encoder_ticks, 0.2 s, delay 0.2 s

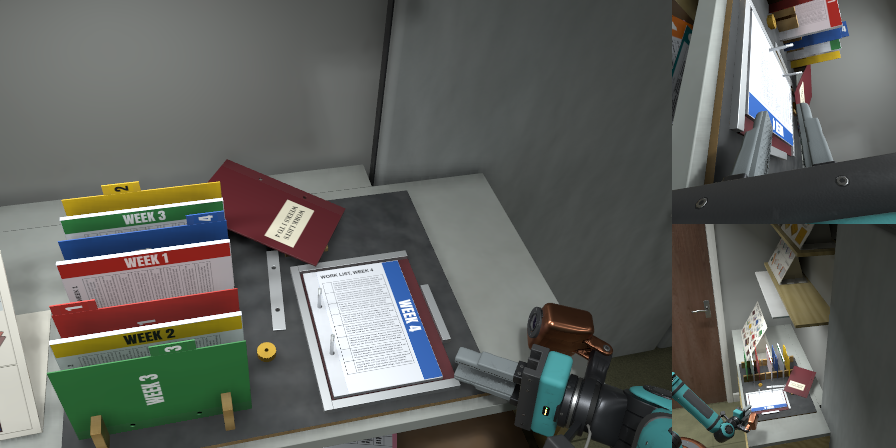R joints 72 -7 140 90 77 -42, 402 -354 860, 98 14 -15, 15 2 99, 24. Base. Camera 294 137 1572, 38 -59 -71, -81 -58 5
2871,1965,3643,3073,2926,1567,24,0,0,2048

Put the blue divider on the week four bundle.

2821,1967,3553,3009,2957,1510,20,0,0,2048
